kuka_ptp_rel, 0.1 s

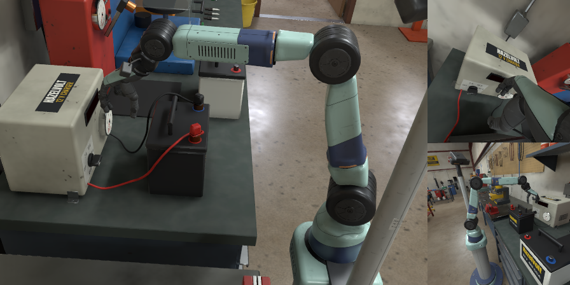R joints -74 19 6 74 -9 51 15, 146 601 224, -3 -2 -100, 37 93 -3, 58, tips 15 10 124, 24 84 126, 6 83 125, -10 41 66, -21 39 60. Camera -771 371 824, 80 -1 -60, 3 -100 6

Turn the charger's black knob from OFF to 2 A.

PTP_REL {A1 -2.75, A2 0.28, A3 -2.06, A4 0.69, A5 -3.07, A6 -0.16, A7 8.88}
GRIP(58.5)
